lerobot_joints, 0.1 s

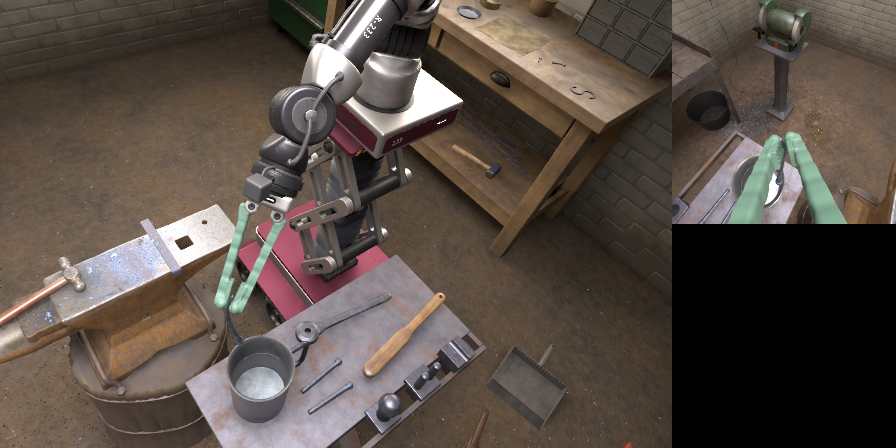R joints 42 39 -28 93 -111 -16 -74, 401 -638 674, 33 -60 -73, -75 -64 18, 2. Torso joints 321. Camera 688 -790 1231, -43 49 -76, 61 78 15
{"j1.pos": 42.0, "j2.pos": 38.7, "j3.pos": -27.7, "j4.pos": 93.1, "j5.pos": -110.7, "j6.pos": -16.1, "j7.pos": -73.8, "grip.pos": 2, "t1.pos": 321.3}

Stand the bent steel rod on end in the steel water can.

{"j1.pos": 37.9, "j2.pos": 42.2, "j3.pos": -31.5, "j4.pos": 90.8, "j5.pos": -113.3, "j6.pos": -18.2, "j7.pos": -67.4, "grip.pos": 0, "t1.pos": 321.3}
